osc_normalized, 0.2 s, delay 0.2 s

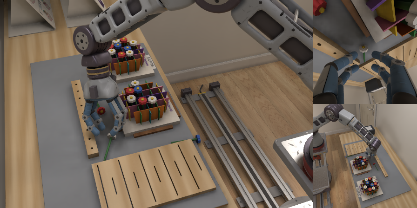R 790 -312 65, 4 46 -89, -84 49 22, 32, tips 19 -24 147, 18 24 147, -18 24 147, -18 -24 147. Base. Camera 862 333 777, -23 -68 -70, -95 32 0

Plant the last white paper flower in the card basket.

[0.003, 0.024, -0.093, 0.000, 0.000, 0.000, 0.49, 0.000, 0.000, 0.000, 0.000, 0.000, 0.000, 0.000, 0.000, 0.000, 0.000, 0.000, 0.000, 0.000, 0.000, 0.000]
